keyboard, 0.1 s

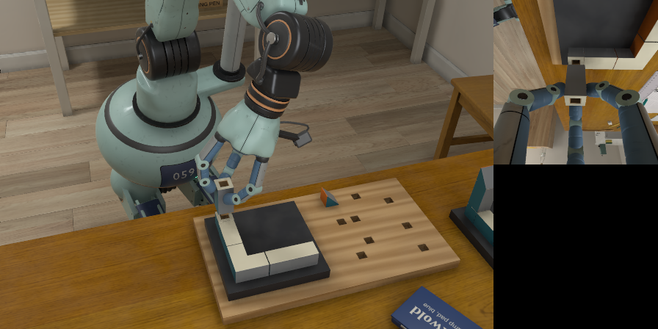R -37 533 601, -41 91 -11, -19 -20 -96, 22, tips 0 -21 147, 18 11 146, -13 7 144. Base. Camera 658, 0 63 78, 100 -1 0

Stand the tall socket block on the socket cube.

> a1 f2 x15
